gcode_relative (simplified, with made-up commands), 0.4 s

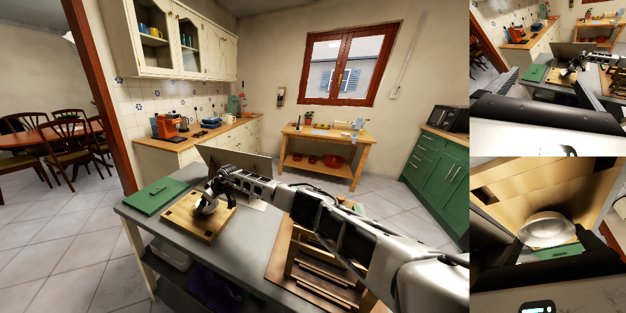R 667 -154 76, 42 30 -85, -58 82 0, 102. L 371 190 473, 81 -50 -30, -58 -75 -33, 110. Base. Head -24 24. Camera 124 -38 537, 83 -38 -40, -41 -91 0

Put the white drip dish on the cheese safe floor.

T1 G91 G1 X17.3 Y27.3 Z-10.3 A0.2 B0.0 C1.6 S91.7
